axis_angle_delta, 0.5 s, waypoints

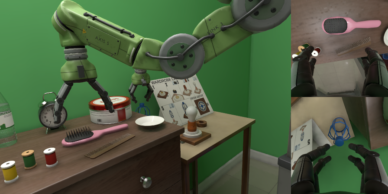R 663 91 190, 28 -6 -96, 22 98 0, 46, tips 18 -31 147, 18 31 147, -18 31 146, -18 -31 146. L 308 434 267, 0 0 -100, 0 -100 0, 126, tips 18 74 147, 18 -74 147, -18 -74 147, -18 74 147. Base. Camera -263 511 419, 88 -43 -22, -45 -89 -7

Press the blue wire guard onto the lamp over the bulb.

right position: 0.0 -0.1 -2.3; rotation: 0.88 -0.40 -0.24 0.1; gripper: 4.0; thumb: 0.0 0.3 0.0; index: 0.0 -0.3 0.0; middle: 0.0 -0.4 0.0; ring: 0.0 0.4 0.0
left position: 0.0 0.0 0.0; rotation: 0.76 -0.65 0.04 0.1
base: 0.0 0.0 0.0
